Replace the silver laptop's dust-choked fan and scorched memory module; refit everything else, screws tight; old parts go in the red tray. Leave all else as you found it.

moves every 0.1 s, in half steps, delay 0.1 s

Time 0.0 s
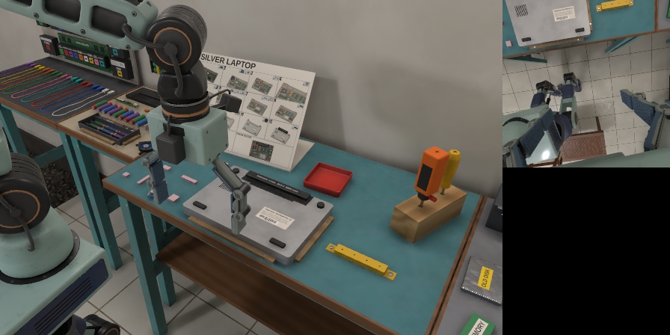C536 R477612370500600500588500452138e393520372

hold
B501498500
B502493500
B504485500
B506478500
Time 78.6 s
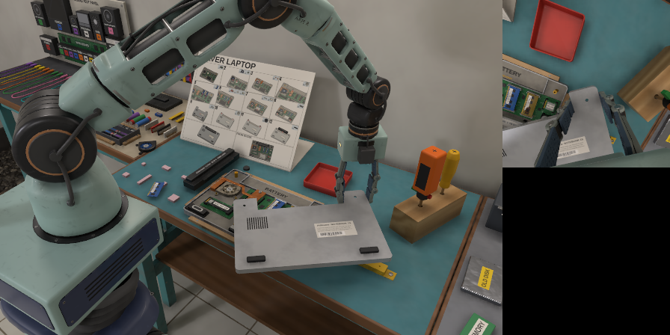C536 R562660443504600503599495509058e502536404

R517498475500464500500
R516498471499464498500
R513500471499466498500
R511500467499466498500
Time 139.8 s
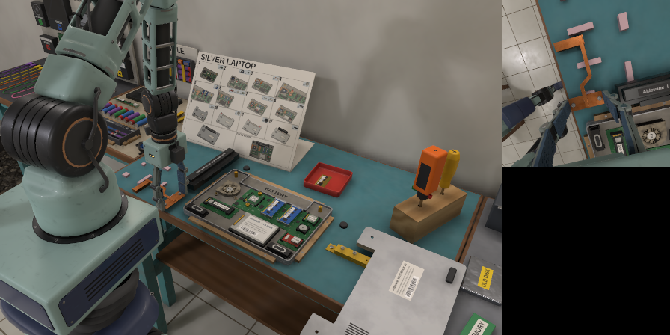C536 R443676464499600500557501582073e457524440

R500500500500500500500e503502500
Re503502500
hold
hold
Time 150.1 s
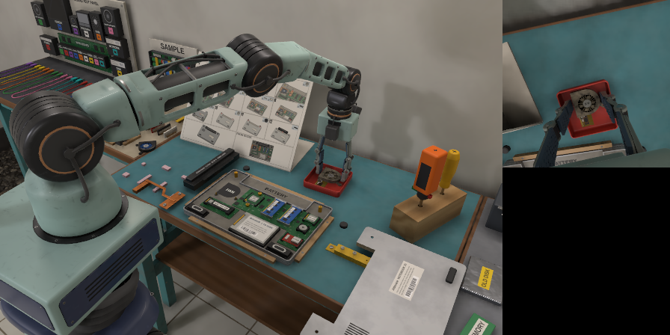C536 R556674491499600500586500449064e499575431

R489448491500502500500
R476456478500504500500
R460470455500508500500
R443488432500512503500
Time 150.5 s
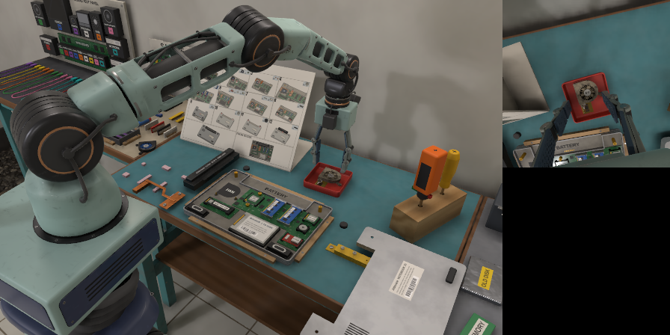C536 R552664487500600500585500447072e499561428

R431496419500516503500
R427500420498516501500
R414500439498516501500
R400500461498518501500
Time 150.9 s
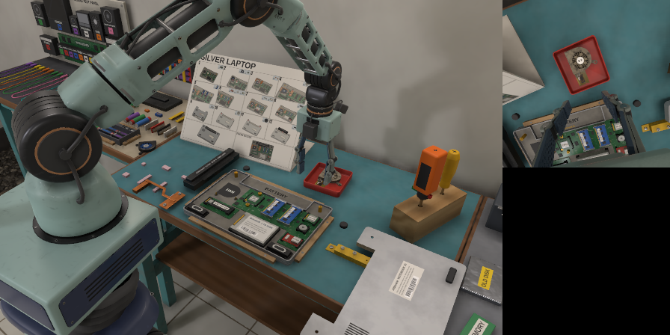C536 R537663471500600500578500438072e496539420

R396500494498520501500e460454509
R395502519500518503500e456470525
R401502540500516503500e452482540
R403500553498516501500e450490546
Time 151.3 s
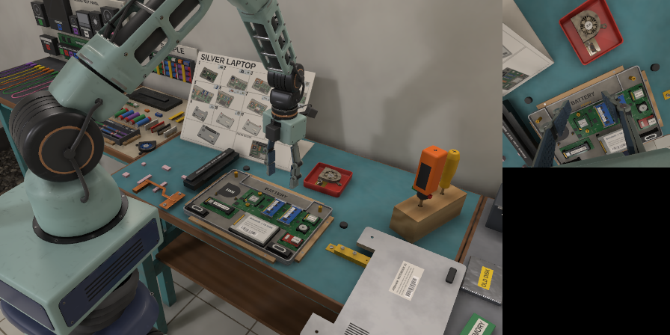C536 R518663470500600501570501429072e487528421

R408500557498516501500
R408500557498514501500
R410500556498514501500
R410500556500514500500
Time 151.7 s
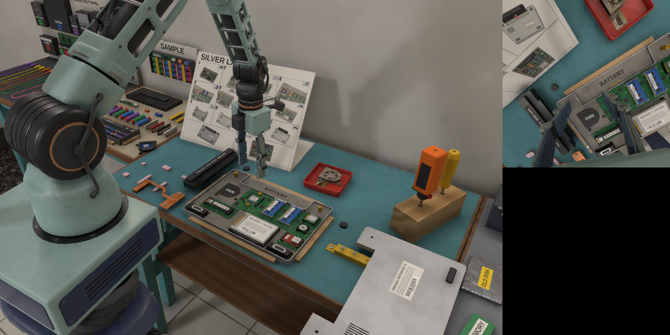C536 R497663482500600500561500421072e475526431

R408500557500516500500
R411500557500516500500
R409500559501514502500
R410502556501514502500
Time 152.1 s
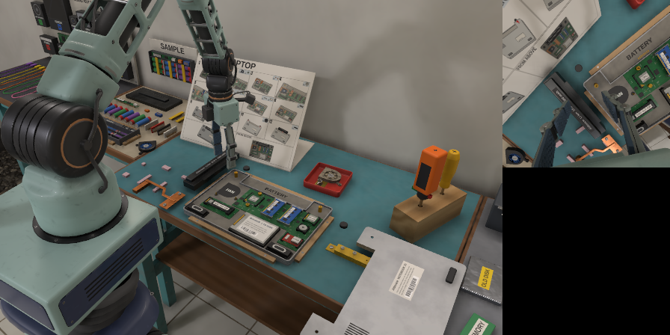C536 R475663496500600500550500413072e462527440

R408502557500514500500
R411500557500514500500
R408500557500514500500e448520528
R412500556500514500500
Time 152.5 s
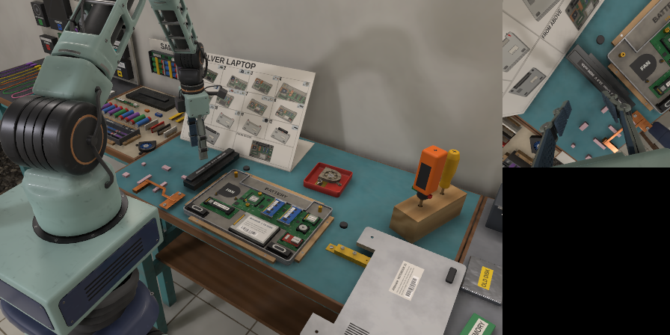C536 R455663508500600500540500408072e449530448

R409500559501514502500
R408502557503516500500
R410502556502516499500
R409500559500514500500
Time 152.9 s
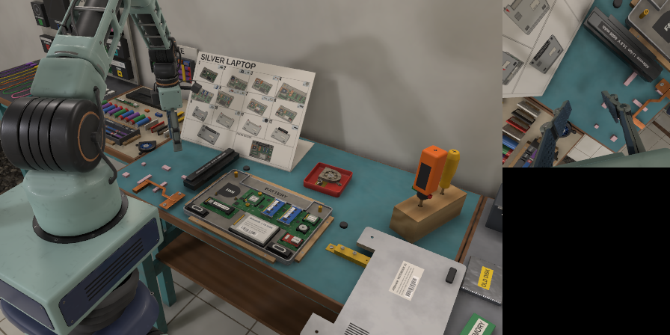C536 R437663519500600500531500405072e437536454

R412502556500514500500
R411502555503514500500
R424514545503512500500
R444526536500510500500
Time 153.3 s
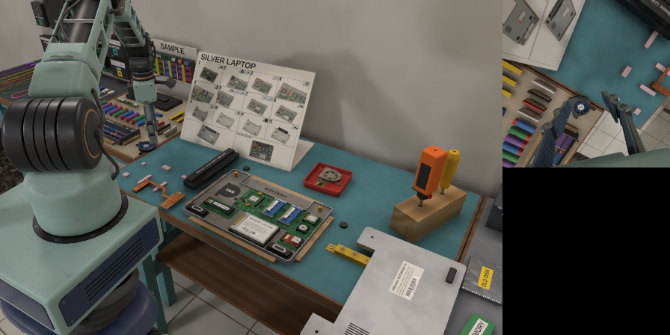C536 R415663533500600500519500402072e424546459

R466534522
R485530511
R497518502503500500500
hold
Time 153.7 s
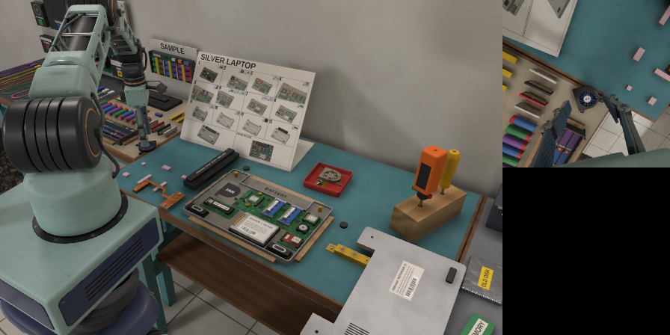C536 R409670537500600499515499401072e419557462

hold
hold
hold
R502512499
R500524497498502501500
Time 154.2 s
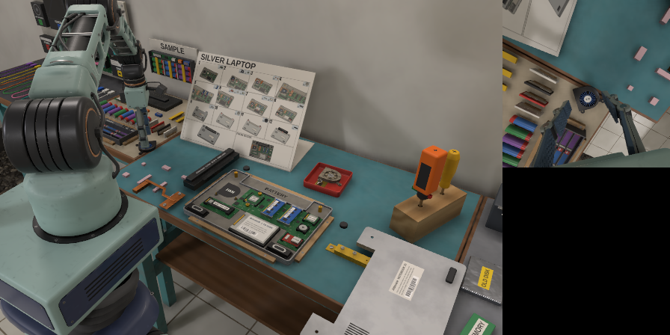C536 R409670537500600500515500401072e418557462

R500528497
R502522499
R502512499
hold
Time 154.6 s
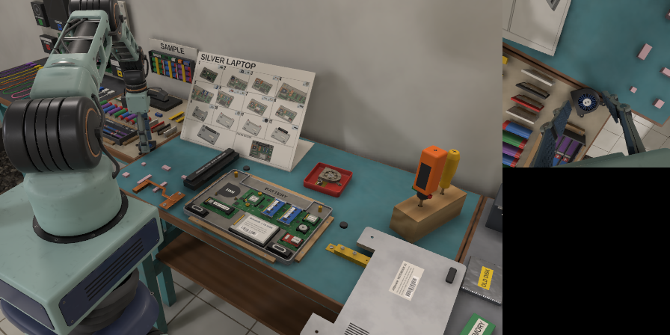C536 R409675536500600499514499401072e419561462

hold
R500500500502500499480
hold
hold
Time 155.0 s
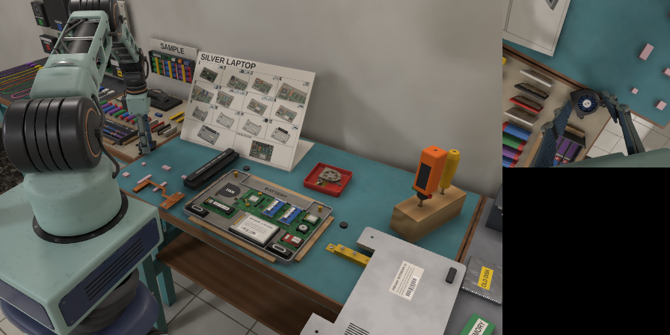C536 R409676536500600500514500401065e419561462

hold
hold
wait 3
R500482500
R500464500
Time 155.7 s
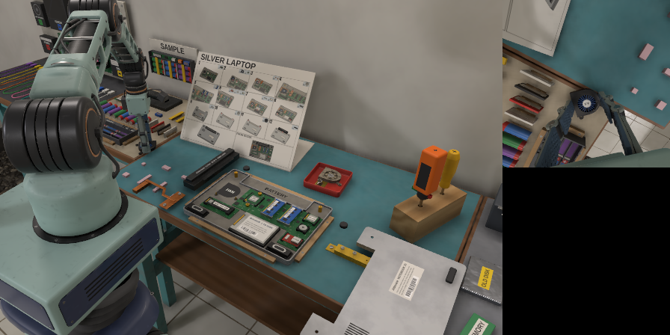C536 R409676536500600500514500401057e418560462

R503444498
R510438490498498501500
R531452475498492501500
R553478457498482501500
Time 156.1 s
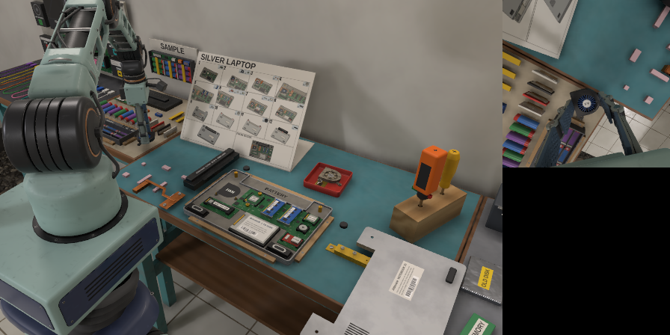C536 R410665535500600500515500401057e419552460

R568494443500478500500
R576498435500476500500e556442474
R577498432500474500500e560450474
R579498432497474500500
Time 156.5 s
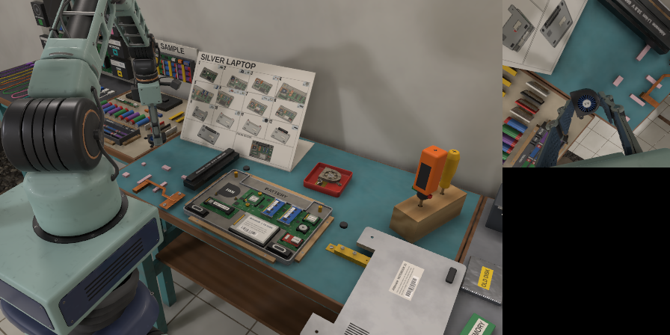C536 R424662524500600501530501405057e429538455

R580498430497476500500
R579498432498476501500
R578500434500476500500
R578500434499476498500
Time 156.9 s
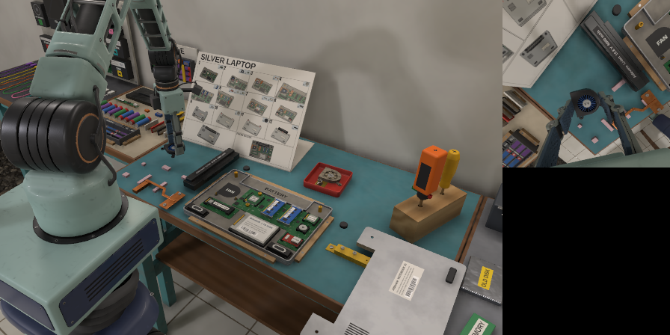C536 R441662509499600501548501412057e441529449

R577498432499474498500
R578498434498474501500
R579500432498476501500
R578500434500476500500
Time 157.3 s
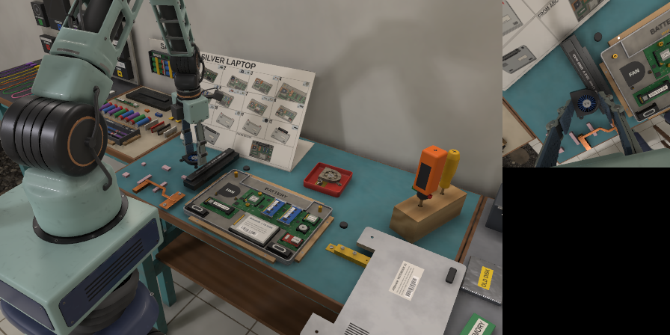C536 R458662494500600501564501423057e453523441

R577500432499476498500
R575500436499476498500
R564512446497480500500
R550526456500484500500
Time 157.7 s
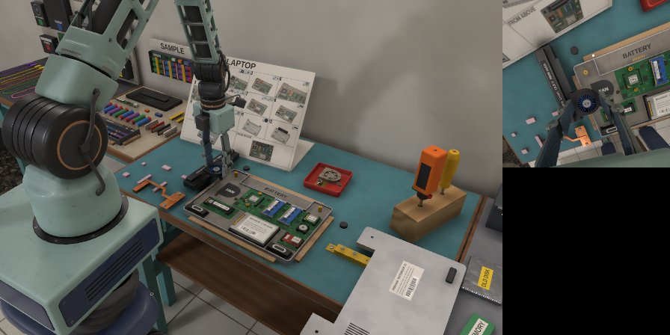C536 R475662480500600500577500436057e465520432

R527530476500490500500
R511526492
R502516499
R500506500
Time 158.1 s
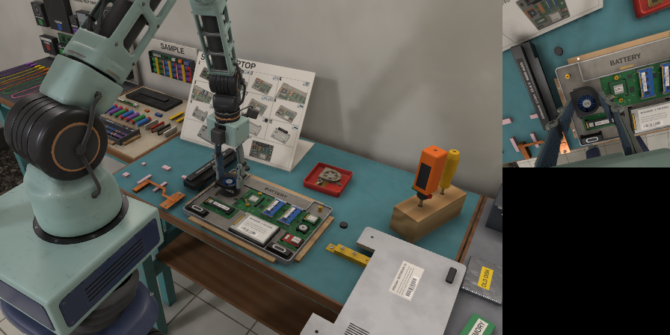C536 R483668474499600500582501443057e471523431

hold
hold
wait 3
R499508498
R499516498502498499500
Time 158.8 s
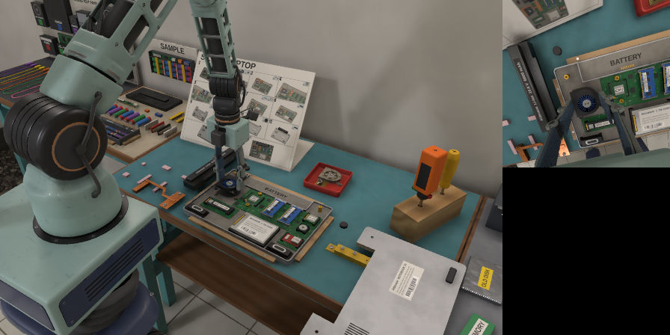C536 R483669474500600500582500443057e471523432

R499518498
R499516498
hold
hold
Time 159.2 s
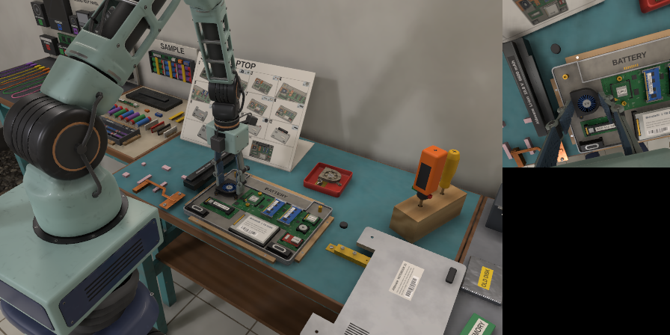C536 R482673473500600501582500443057e471526433

hold
R500504500
R500508500
R500506500
R500502500
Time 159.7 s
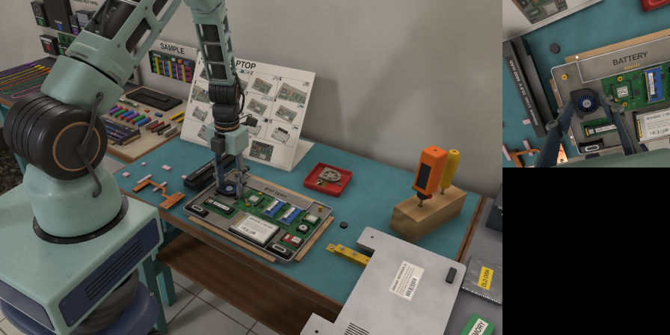C536 R482673473500600501582500443057e472526434

hold
hold
R500502500500500500510
hold
hold
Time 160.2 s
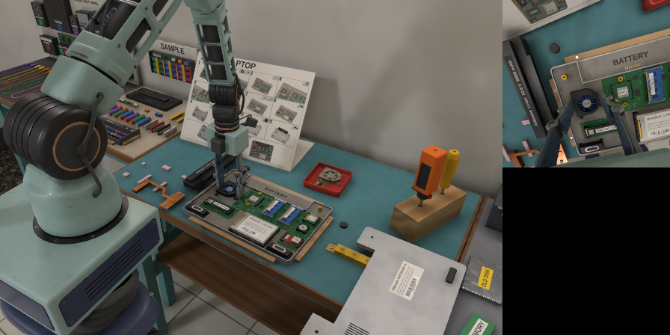C536 R482674473500600501582500443057e471527434

hold
hold
hold
R499478498
R494458499500500500475
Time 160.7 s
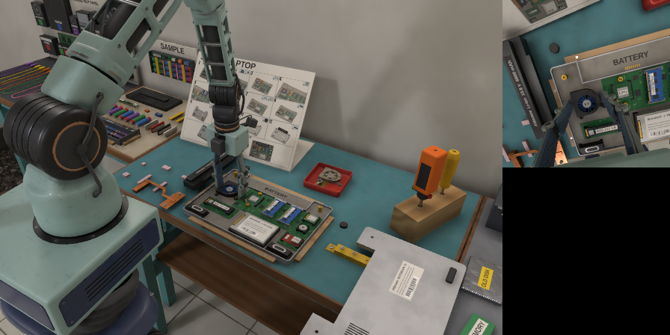C536 R482674473500600501582500443067e472527434

R480452492
R459460485
R431474476
R407488467
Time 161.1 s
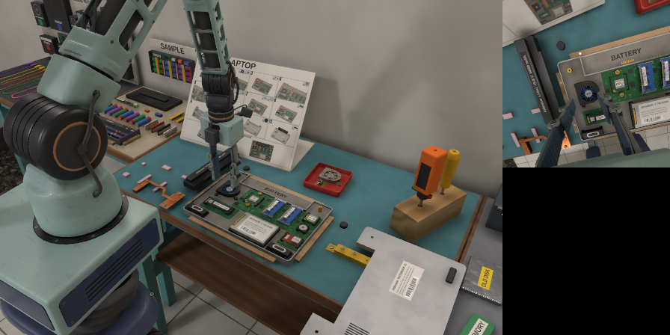C536 R479666472500600501582500443052e467519430

R397498461
R399500462498502501500
R400500461
R405504465
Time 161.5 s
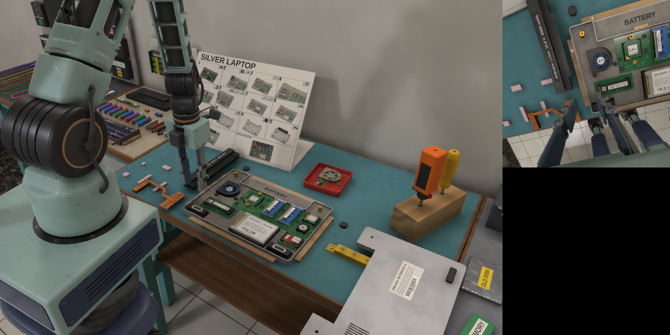C536 R459664465500600501582500443042e453513431

R422520470
R445534478
R472540488
R489534495
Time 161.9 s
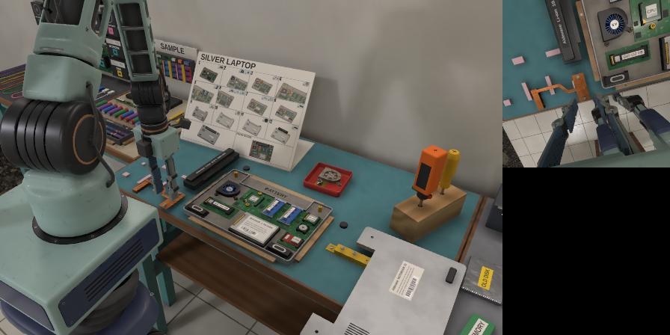C536 R440667457500600501582500443042e440513435

R500518500
R500504500500500500500
hold
hold
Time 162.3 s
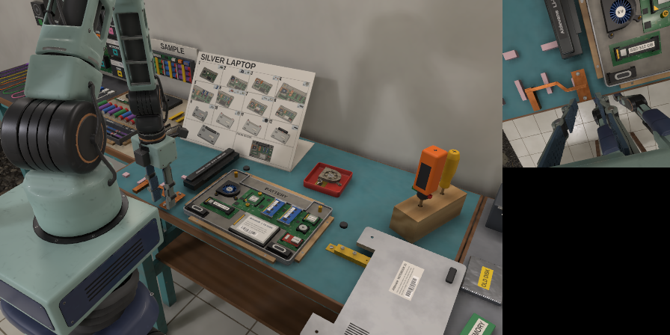C536 R439672457500600500582500443042e439517439

hold
R497510500
R493518497
R495518496
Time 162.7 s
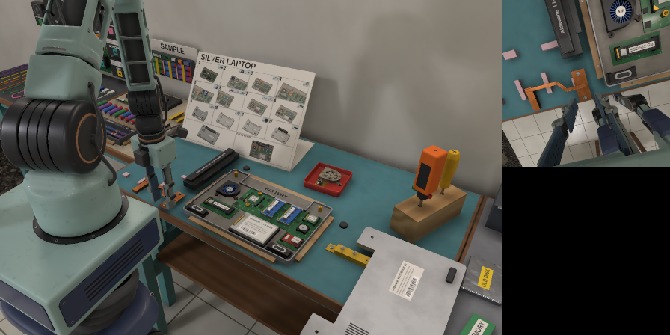C536 R438672457500600500582500443042e438517440

R499514498
R500508500
hold
hold
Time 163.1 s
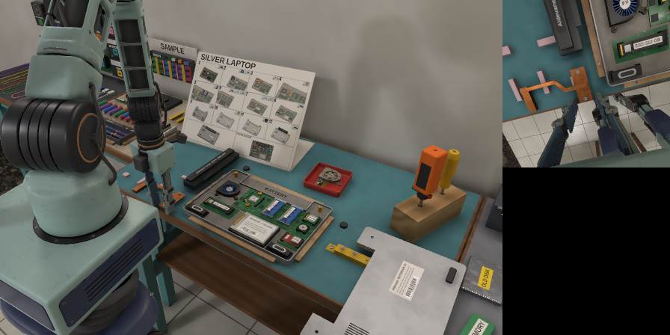C536 R437676456500600500582500443042e437520442

R500500500498500501460
R500500500498500501460
R500502500500500500460
R500500500
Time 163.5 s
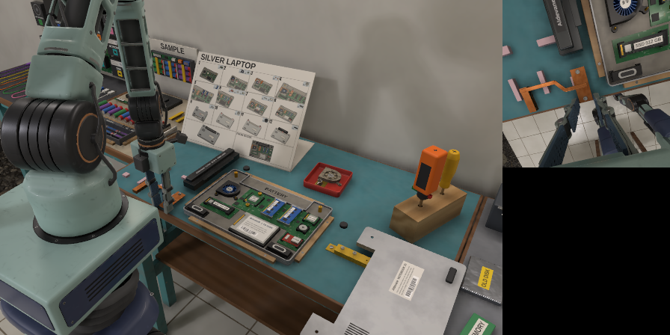C536 R437676456500600500582500443030e438520442

hold
hold
hold
hold
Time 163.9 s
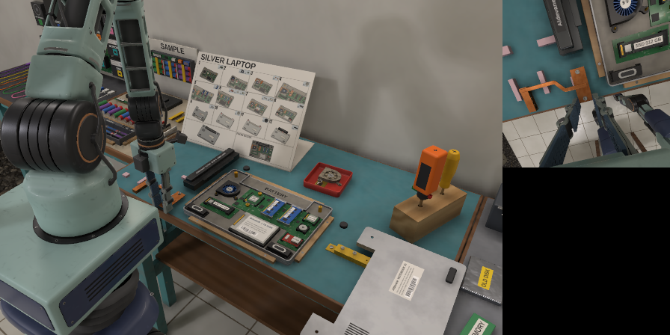C536 R437676456500600500582500443029e438520442

R500488500
R500472500
R500448500
R503434500e514448445
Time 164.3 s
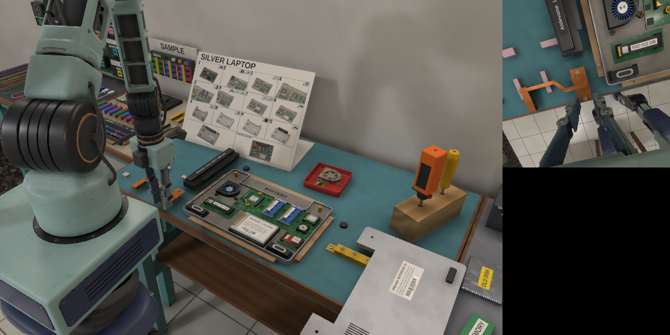C536 R437673457500600500582500443029e438518440

R518438501e527454446
R540456501e539470455
R563478499e552488470
R580492498e561500478
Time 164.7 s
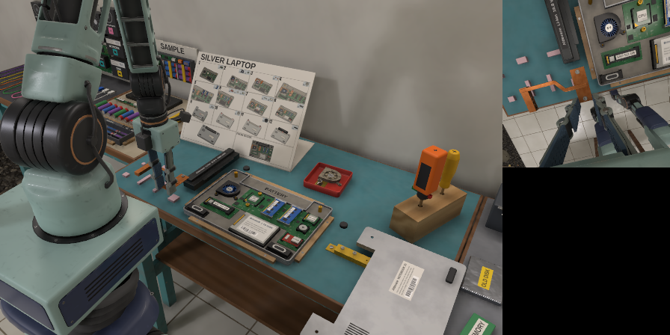C536 R443660456500600500582500443029e443508429

R589500497
R592502497
R590500499
R590500499
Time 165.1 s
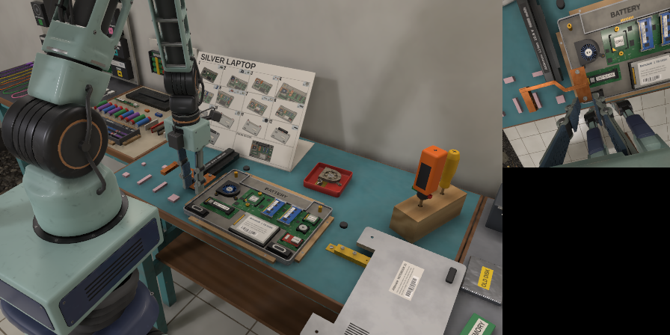C536 R463660456500600500582500443029e457509425

R589500497
R586500497
R588500498
R583506499
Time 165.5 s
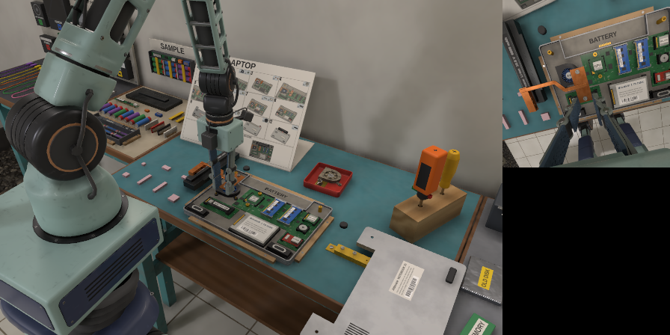C536 R482660455500600499582500443029e469512420

R560524498
R536540499
R514542499
R504532499
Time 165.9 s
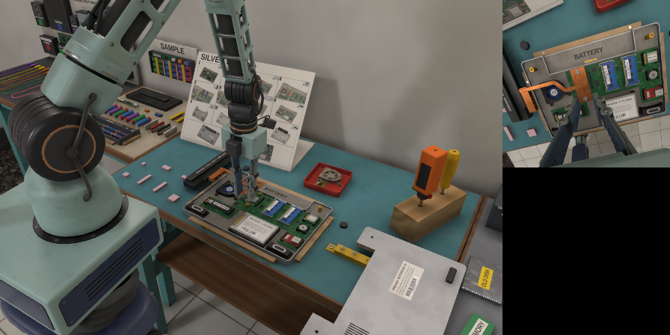C536 R494666455500600499582500443029e478517419

R500518500
hold
hold
hold
hold
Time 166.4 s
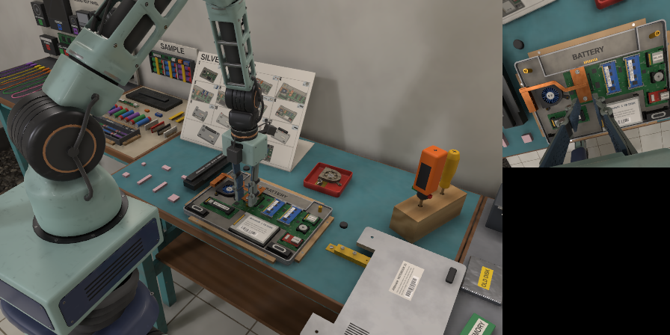C536 R494669455500600500582500443029e479521422

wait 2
R499500498500502503500
R498500497498502504500
R498502497
R500504500498500501500
R500502500
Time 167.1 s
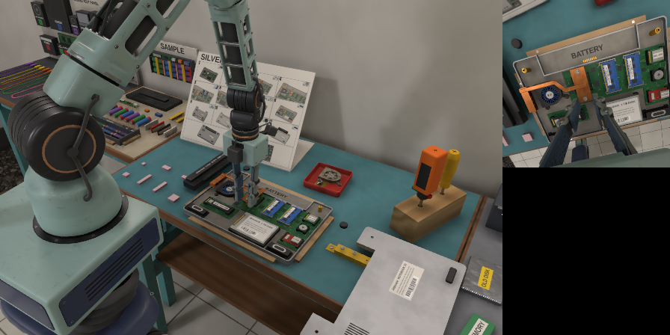C536 R494669455498600499581500442029e480521421

hold
hold
hold
R500502500
R500504500
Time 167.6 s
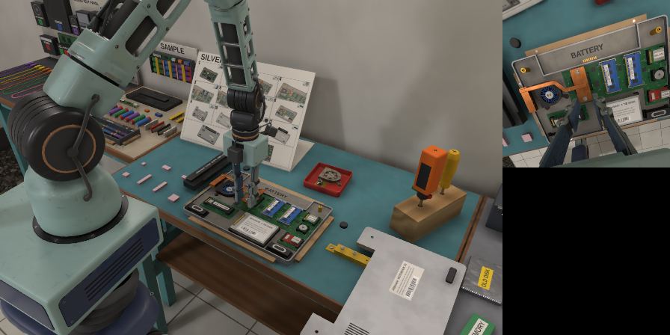C536 R494670454498600498581500442029e480521422

R500506500
R500506500
R501506502
R501506502
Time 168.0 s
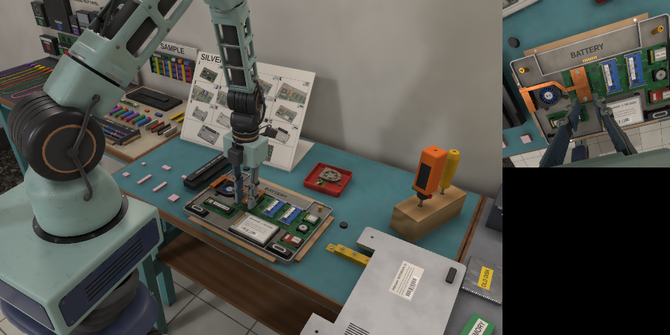C536 R494671454498600498581500442029e480522422

R501508502
R500510500
hold
R501506502
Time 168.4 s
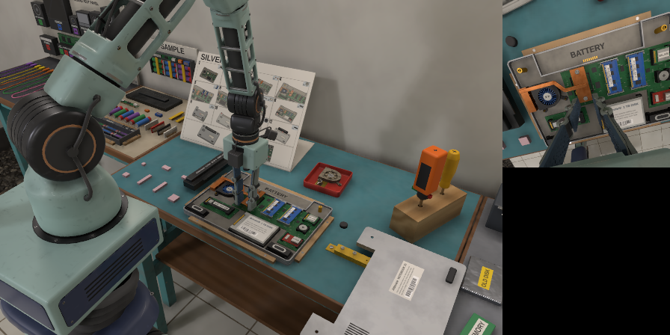C536 R494672455498600498582500442029e481523423

hold
hold
hold
R500506500500502500511
